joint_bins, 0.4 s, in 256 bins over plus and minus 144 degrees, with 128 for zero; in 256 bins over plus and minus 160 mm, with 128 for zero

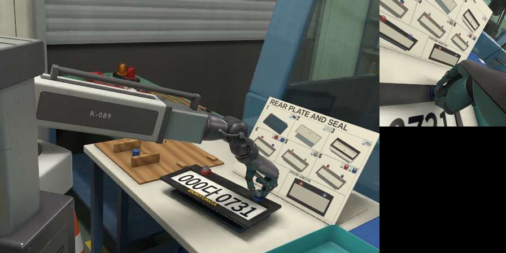R joints 54 77 85 -6 -40 15, 445 -538 881, 6 1 -100, 43 -90 1, 14, tips 16 34 122, 24 64 123, 6 61 123, -8 29 64, -17 31 56. Torso joints 703. Base. Camera -648 -539 1444, 92 19 -34, 22 -97 8

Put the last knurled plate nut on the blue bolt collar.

121 129 163 104 106 180 1 128 128 128 128 128 128 128 128 128 128 128 128 128 128 128 128 128 128 128
